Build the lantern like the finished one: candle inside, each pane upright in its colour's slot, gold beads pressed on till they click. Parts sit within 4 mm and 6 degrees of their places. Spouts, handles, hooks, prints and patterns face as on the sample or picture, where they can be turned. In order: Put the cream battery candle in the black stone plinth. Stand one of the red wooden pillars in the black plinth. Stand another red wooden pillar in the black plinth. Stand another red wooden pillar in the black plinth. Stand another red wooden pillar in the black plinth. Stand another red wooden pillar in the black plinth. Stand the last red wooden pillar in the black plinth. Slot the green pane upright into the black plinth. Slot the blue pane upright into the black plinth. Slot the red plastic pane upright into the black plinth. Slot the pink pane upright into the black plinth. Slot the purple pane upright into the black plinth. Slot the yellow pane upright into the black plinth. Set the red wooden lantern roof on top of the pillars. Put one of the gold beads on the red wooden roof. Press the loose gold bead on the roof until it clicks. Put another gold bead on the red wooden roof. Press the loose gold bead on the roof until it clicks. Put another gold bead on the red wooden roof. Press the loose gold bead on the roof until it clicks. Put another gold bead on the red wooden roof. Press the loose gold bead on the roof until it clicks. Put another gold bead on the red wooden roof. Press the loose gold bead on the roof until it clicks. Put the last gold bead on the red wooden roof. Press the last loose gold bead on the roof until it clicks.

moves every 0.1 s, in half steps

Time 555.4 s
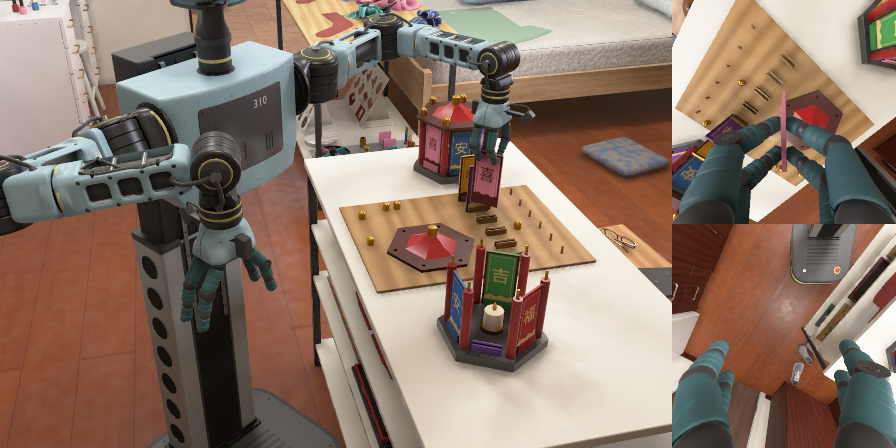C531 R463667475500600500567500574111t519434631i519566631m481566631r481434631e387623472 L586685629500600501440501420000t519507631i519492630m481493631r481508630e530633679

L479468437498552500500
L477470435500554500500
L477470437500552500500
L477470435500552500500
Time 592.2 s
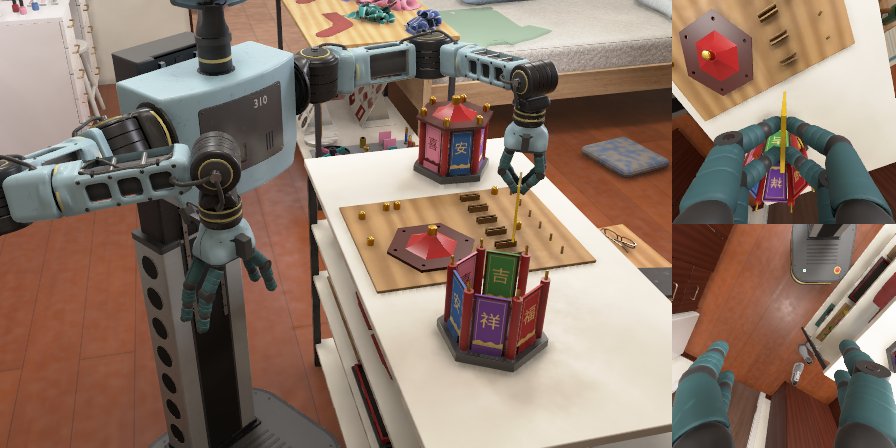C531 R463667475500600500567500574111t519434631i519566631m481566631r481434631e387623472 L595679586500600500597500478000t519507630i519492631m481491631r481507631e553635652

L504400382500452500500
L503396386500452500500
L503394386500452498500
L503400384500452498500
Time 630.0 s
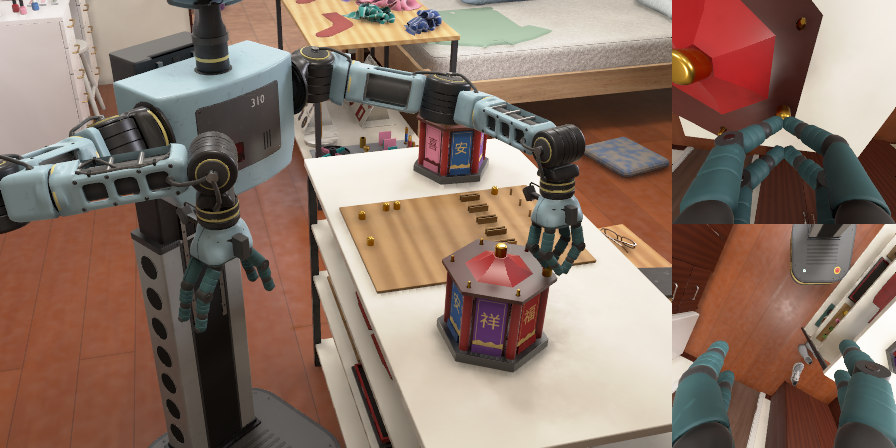C531 R462667475500600500567500574111t519434631i519566631m481566631r481434631e387622472 L601694535507599484592499538000t518506631i519492631m481494631r481506631e557644609

hold
L500504500t500495498i500508497m500507497r500493497
L500478504498496502500t500503500i500499499m500498499r500502499
L501458530498482500500t500513500i500490500m500487500r500512500
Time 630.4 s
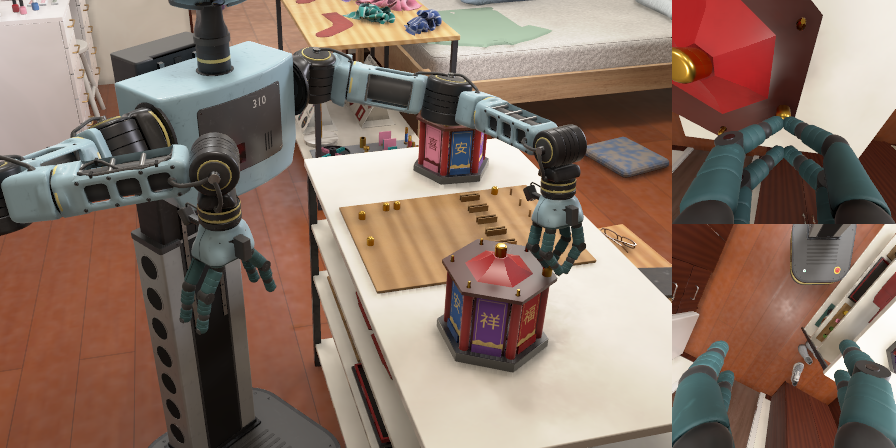C531 R463667475500600500567500574111t519434631i519566631m481566631r481434631e387623472 L601693535507599485592500539000t518507631i519492631m481493631r481507631e557644609

L501442564496468498500t500516500i500486500m500484500r500516500
L501454600496456498500
L500478622496450498500
L504504630498448500500
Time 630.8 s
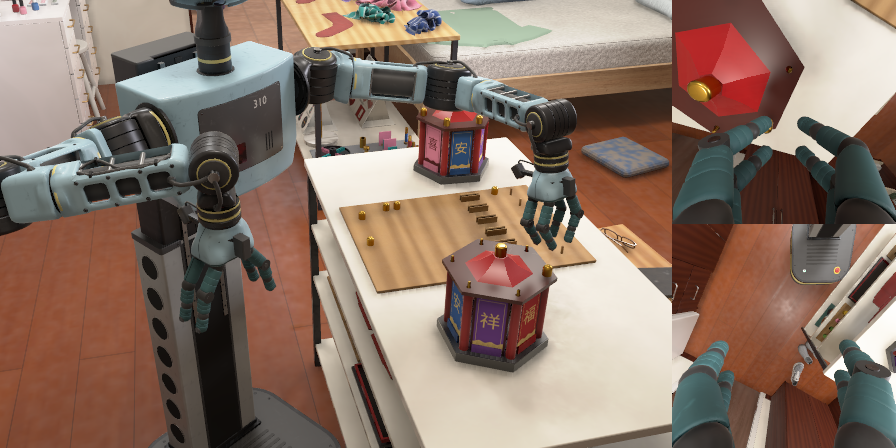C531 R462667475500600500567500574111t519434631i519566631m481566631r481434631e387623472 L602687550512598485581499559027t518522631i519479631m481479631r481521631e559642623

L506520630498448500500
L506526630500448500500
L504530630500448500500
L502530632500448500500
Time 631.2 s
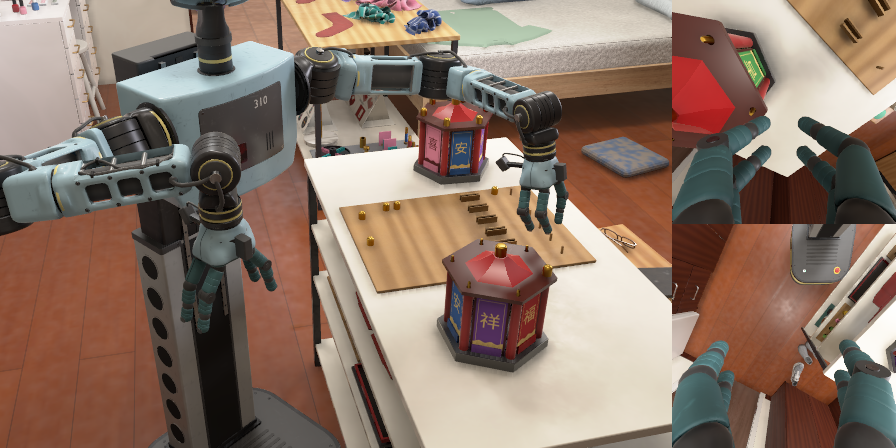C531 R463667475500600500567500574111t519434631i519566631m481566631r481434631e387623472 L603691570516598488561500579028t518522631i519478631m481478631r481522631e556643641

L502530632500448500500
L502530630500448500500
L504530630500446500500
L504532628500446498500
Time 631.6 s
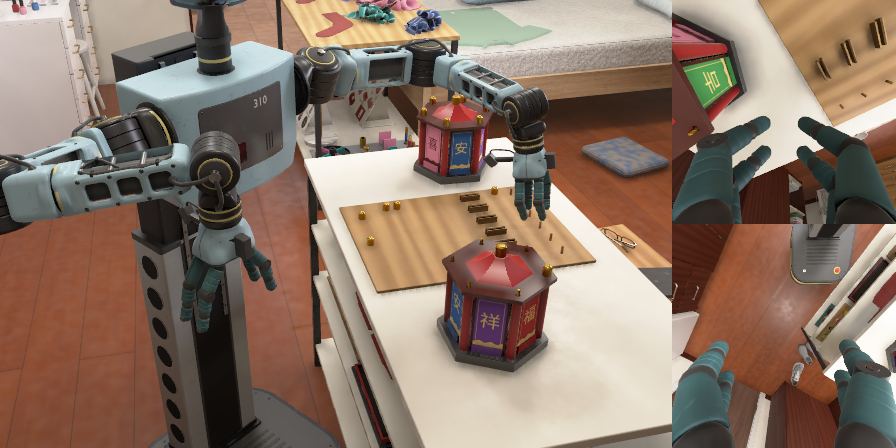C531 R463667475500600500567500574111t519434631i519566631m481566631r481434631e387623472 L604696591519598493535500594028t518522631i519478631m481478631r481522631e550641656

L504530628500448498500
L502530628500448498500
L504530630500448498500
L504530630500448498500
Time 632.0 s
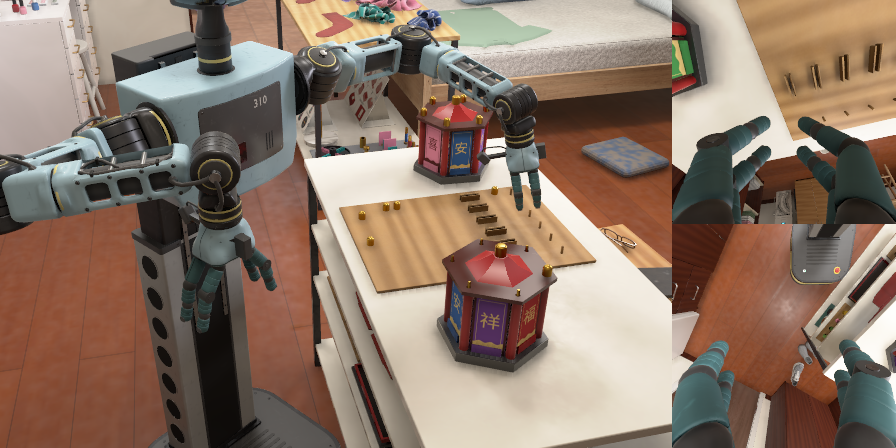C531 R463667475500600500567500574111t519434631i519566631m481566631r481434631e387623472 L605701611522598498507500600028t518522631i519478631m481478631r481522631e543637667

L504530628500448498500
L504530628502448498500
L504530628502448498500
L504530628502448498500e469486527
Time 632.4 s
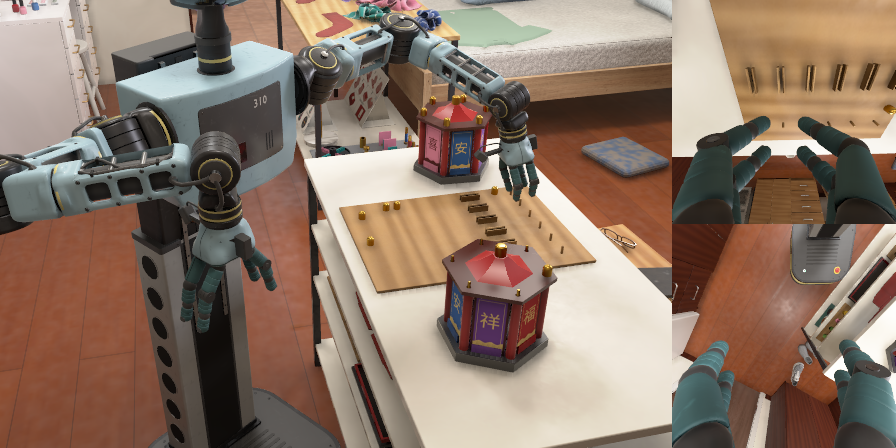C531 R463667475500600500567500574111t519434631i519566631m481566631r481434631e387622472 L606707632522597505479500598028t518522631i519478631m481478631r481522631e536632674

L504530628502448498500e471490523
L504530628502448498500
L504530628502448498500
L504530630502448498500
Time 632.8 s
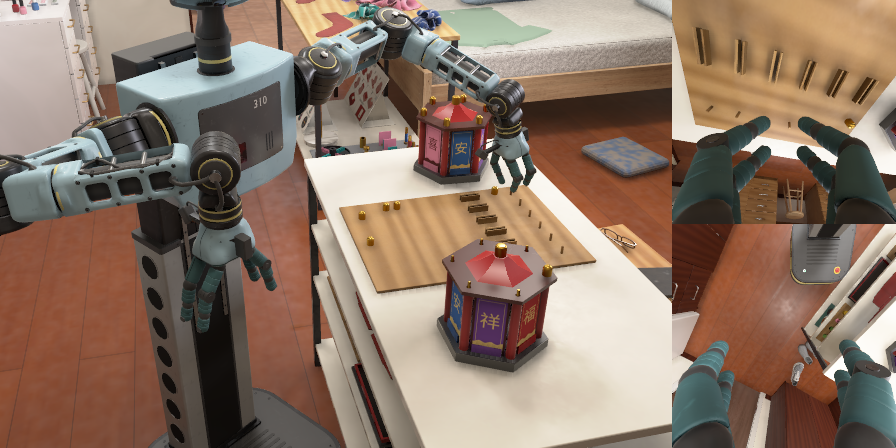C531 R463667475500600500567500574111t519434631i519566631m481566631r481434631e387623472 L607712652521597511452500588028t518522631i519478631m481478631r481522631e532630678

L504528628502448498500
L504530630502446498500
L504530628502446498500
L504534626502448498500
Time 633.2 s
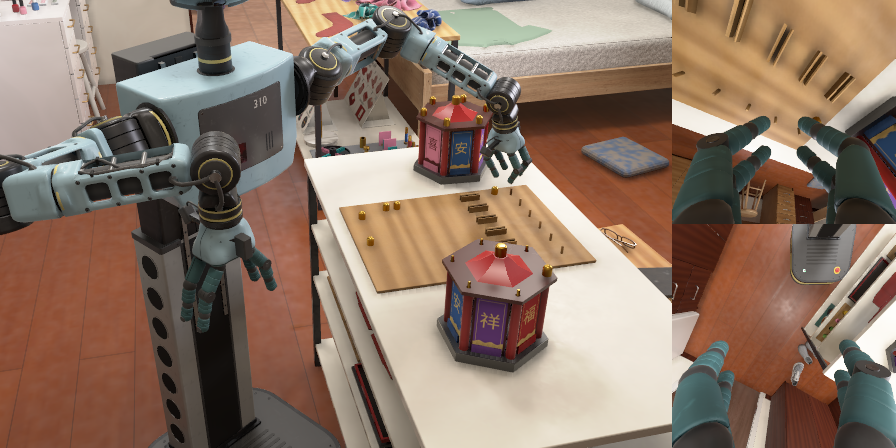C531 R463667475500600500567500574111t519434631i519566631m481566631r481434631e387623472 L608717673517597517429500570028t518522631i519478631m481478631r481522631e531630678

L504536624504450498500
L505536612504464498500
L502536594502478498500
L501532566
